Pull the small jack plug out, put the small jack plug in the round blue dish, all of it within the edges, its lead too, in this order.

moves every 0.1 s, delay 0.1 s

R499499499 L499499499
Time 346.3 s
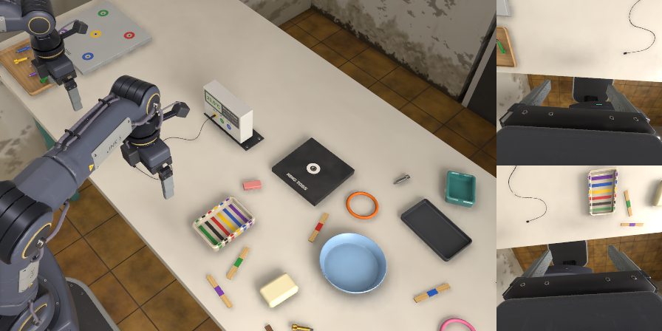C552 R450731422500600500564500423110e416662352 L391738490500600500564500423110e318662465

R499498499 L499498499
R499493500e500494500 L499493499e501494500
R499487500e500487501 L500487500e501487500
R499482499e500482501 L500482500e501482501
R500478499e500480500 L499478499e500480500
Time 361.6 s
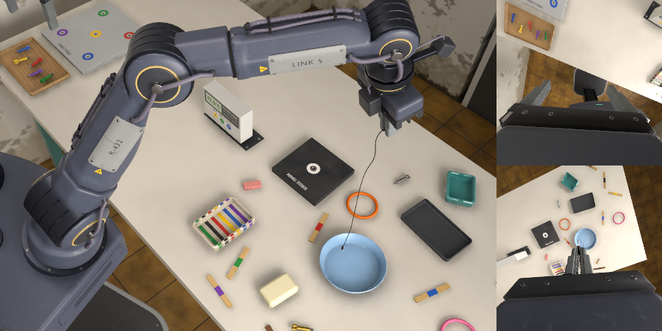C552 R560673403522597510541500409004e469628393 L381693505500600500586500449110e321617458

hold
hold
hold
R498499500
hold
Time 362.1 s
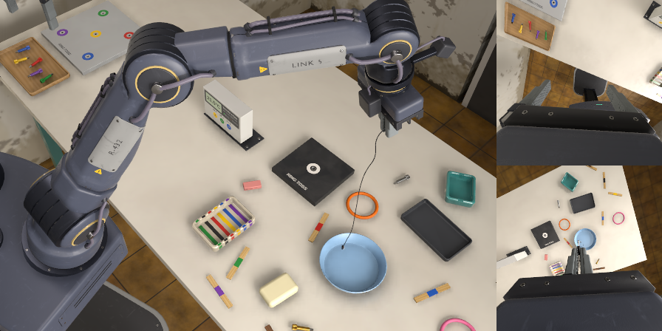C552 R560673403522597510541500409004e469627393 L381693505500600500586500449110e321617458

R498498500
hold
hold
hold
hold
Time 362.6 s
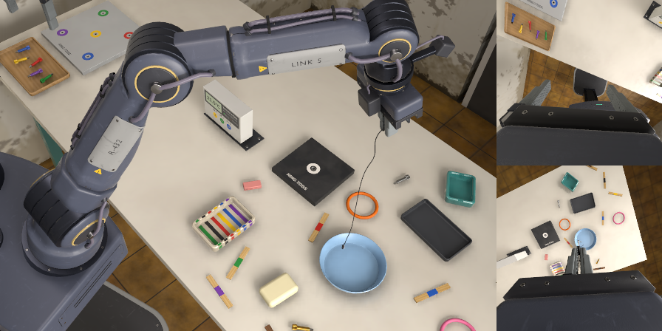C552 R559673403522597510541500409004e469627393 L381693505500600500586500449110e321617458

hold
R501510502
R503522503
R503532501
R503537497500500500500
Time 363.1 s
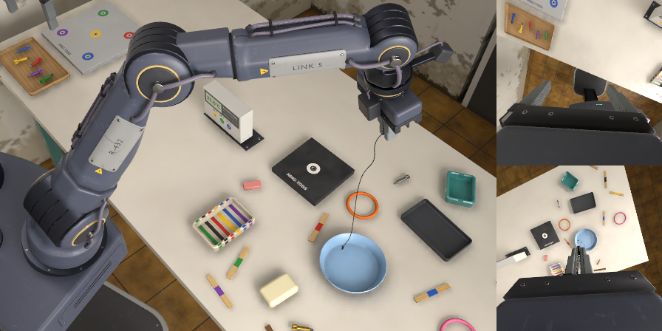C552 R560678404522597510541500409004e469628394 L381693505500600500586500449110e321617458

R503540492
R502540490500500501500
R500540492499500501500
R499540497
R499540500499500501500e509510510
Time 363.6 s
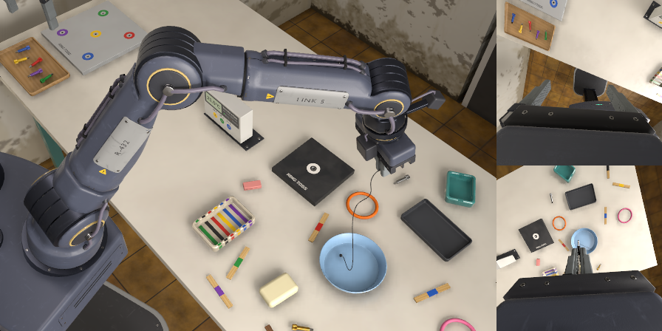C552 R562698401521597510541501409004e472630395 L381693505500600500586500449110e321617458

R499540499e512512511
R500539496499500501500
R501540492499500502500
R503541488
R503541486500500502500
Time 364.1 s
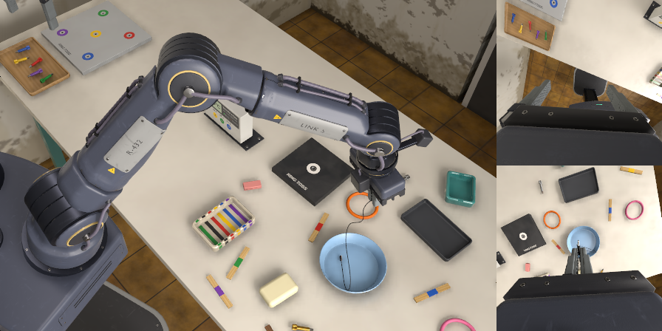C552 R563723400518598508541500409004e479637398 L381693505500600500586500449110e321617458

R502540488499500502500
R501540491499500501500
R500539496499500501500
R499540499
R499540500500500501500
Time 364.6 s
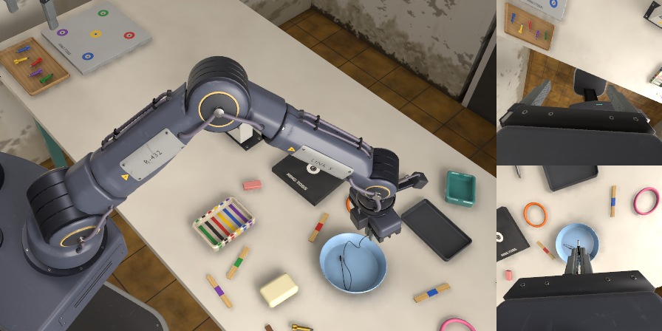C552 R564747394514599507541500409004e489648399 L381693505500600500586500449110e321617458

R498540499500500501500
R498539498e512525506
R497539498e511524505
R496534498
R496527498
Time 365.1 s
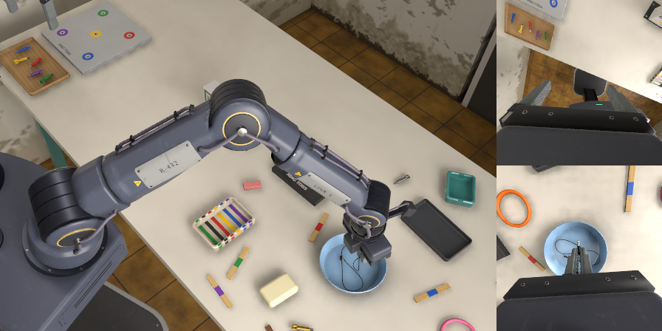C552 R564769394513599506541500409004e496661400 L381693505500600500586500449110e321617458

R496519499500500500500
R497511499
R498504499
hold
hold
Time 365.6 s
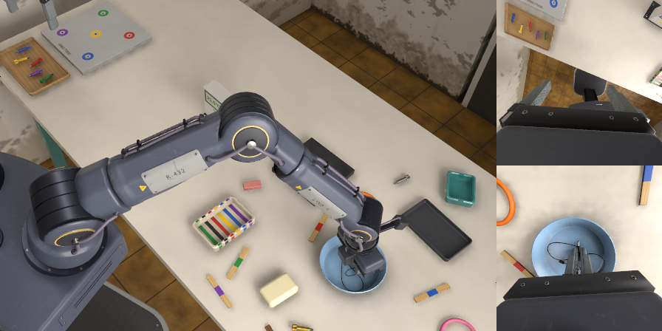C552 R562779393513599506541500409004e499667400 L381693505500600500586500449110e321617458

hold
R499499500
hold
hold
hold
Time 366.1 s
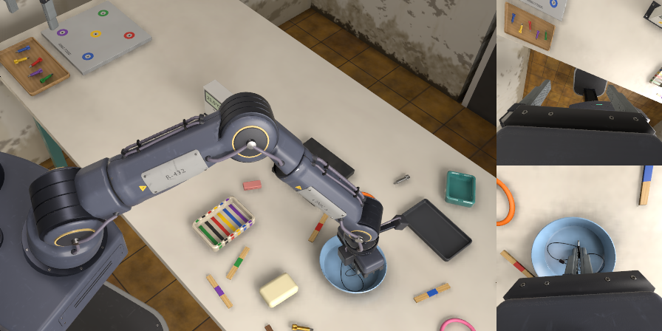C552 R562779393513599506541500409004e499667400 L381693505500600500586500449110e321617458

hold
hold
hold
R499499500500500500513
hold
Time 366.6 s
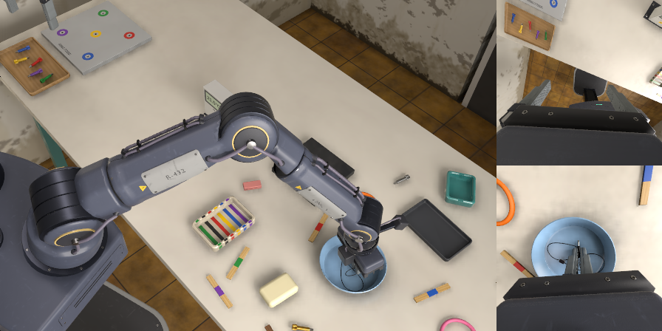C552 R562779393513599506541500409004e499667400 L381693505500600500586500449110e321617458

hold
hold
hold
hold
R499498499
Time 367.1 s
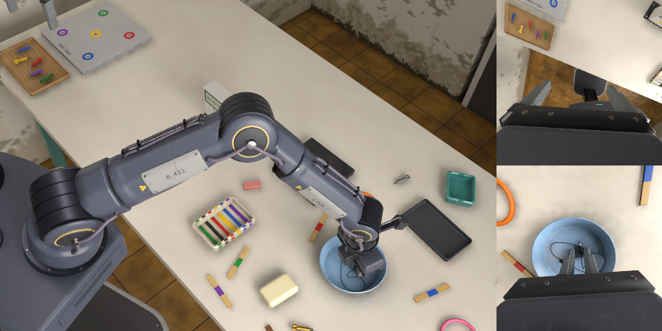C552 R562779393513599506541500409017e499667400 L381693505500600500586500449110e321617458

R499492499
R499483499500500500540
R497469499500500500540
R495458498500500500540
R492450497500500500540
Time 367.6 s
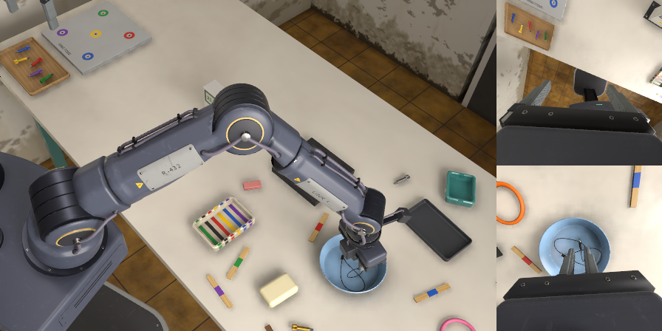C552 R562770393513599506541500409017e497662400 L381693505500600500586500449110e321617458

R489449495500500500540
R487453494500500500540
R486458493500500500540
R490473495500500501540
R496490498500500501540
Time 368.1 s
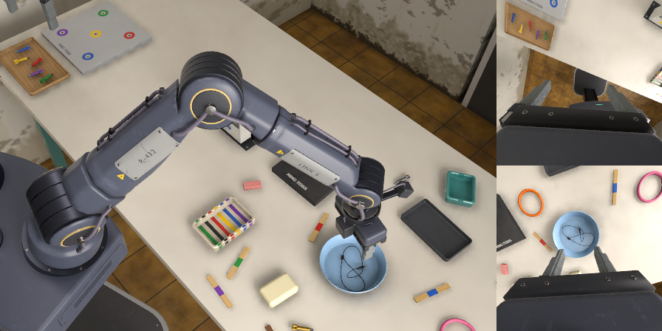C552 R556745390514599506541500409057e485643397 L381693505500600500586500449110e321617458

R499499500500500500540
R500499500500500500540
R499499499500500500540
R498499499500500500530
hold
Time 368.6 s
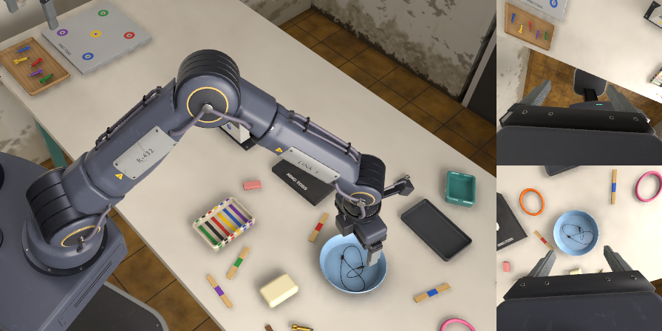C552 R556744390513599506541500409097e484642396 L381693505500600500586500449110e321617458

R499499500
hold
hold
hold
hold
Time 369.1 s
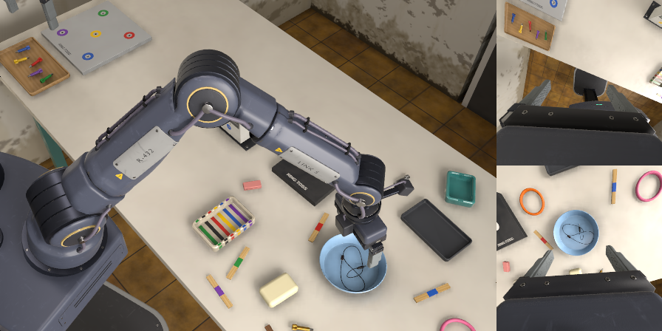C552 R556744390513599506541501409109e484642396 L381693505500600500586500449110e321617458

hold
hold
hold
hold
hold
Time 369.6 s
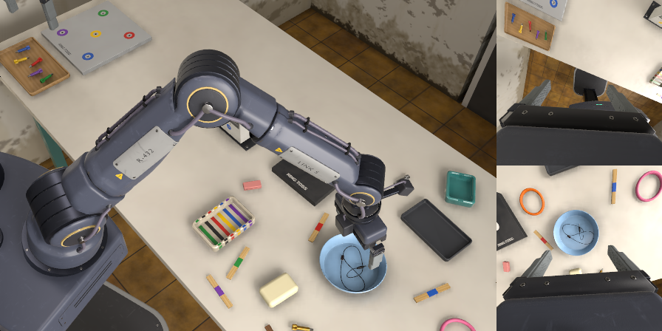C552 R556744390513599506541501409110e484642396 L381693505500600500586500449110e321617458

hold
hold
hold
hold
hold
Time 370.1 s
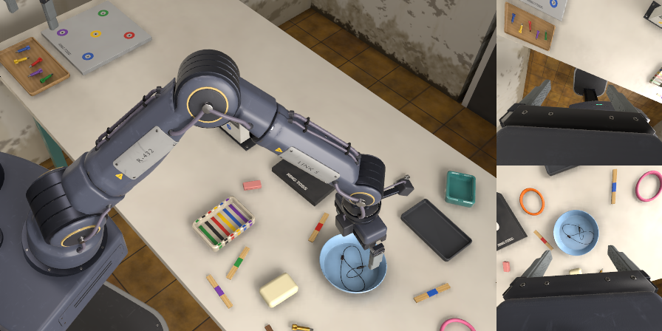C552 R556744390513599506541501409110e484642396 L381693505500600500586500449110e321617458

hold
hold
hold
hold
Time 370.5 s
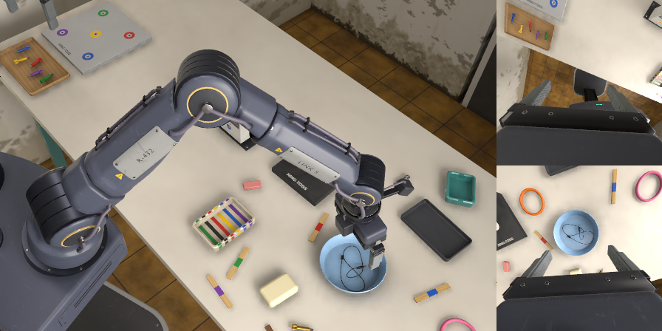C552 R556744390513599506541501409110e484642396 L381693505500600500586500449110e321617458

hold
hold
hold
hold
hold
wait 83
done
